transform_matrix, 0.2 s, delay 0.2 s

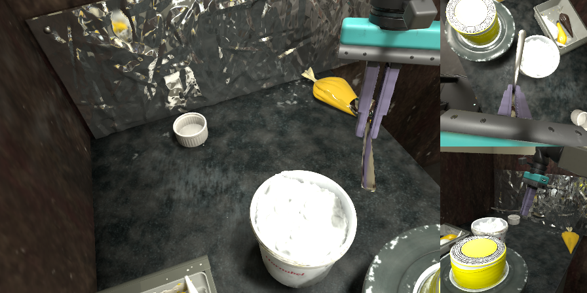R 566 369 238, -5 27 -96, 98 18 0, 9. Camera 560 791 646, 39 -54 -75, -88 -47 -12
matrix: -0.176 0.983 -0.050 0.566 0.947 0.183 0.265 0.369 0.270 -0.001 -0.963 0.238; gripper: 0.009

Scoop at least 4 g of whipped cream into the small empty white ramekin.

matrix: 0.098 0.993 0.069 0.600 0.826 -0.120 0.550 0.470 0.555 0.003 -0.832 0.286; gripper: 0.000
